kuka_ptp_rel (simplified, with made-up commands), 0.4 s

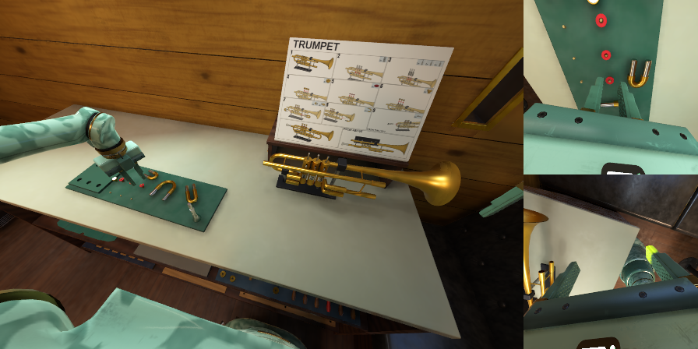R joints 90 79 -66 125 -130 134 -122, 361 -360 240, -1 0 -100, -87 -50 1, 110. L joints 90 79 -102 86 -115 84 -130, 426 536 52, 0 0 -100, 92 -38 0, 25. Torso joints 329. Base. Head 15 48. Camera 146 20 523, 65 17 -74, 26 -97 0

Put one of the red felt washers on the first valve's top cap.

R: PTP_REL {A1 -0.02, A2 -0.03, A3 -0.02, A4 -0.07, A5 -0.02, A6 -0.01, A7 -0.04}
L: PTP_REL {A1 -0.12, A2 -0.20, A3 0.00, A4 -0.01, A5 0.00, A6 -0.13, A7 0.26}
